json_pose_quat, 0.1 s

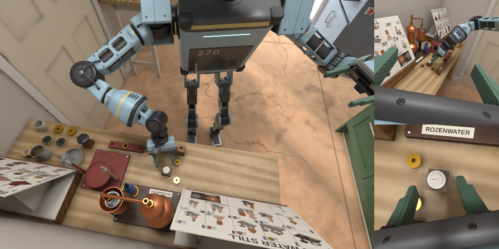R 494 -270 71, 50 4 -86, 10 -100 1, 57. L 424 299 434, 16 -98 -11, -99 -16 -5, 110. Base. Camera 777 -186 900, -49 3 -87, 7 100 -1
{"right": {"position": [0.494, -0.270, 0.071], "rotation": [0.007, -0.964, -0.049, -0.261], "gripper": 0.057}, "left": {"position": [0.424, 0.299, 0.434], "rotation": [0.420, 0.556, -0.494, 0.520], "gripper": 0.110}, "base": [0.000, 0.000, 0.000]}

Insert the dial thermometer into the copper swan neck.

{"right": {"position": [0.496, -0.270, 0.069], "rotation": [0.007, -0.964, -0.048, -0.260]}}
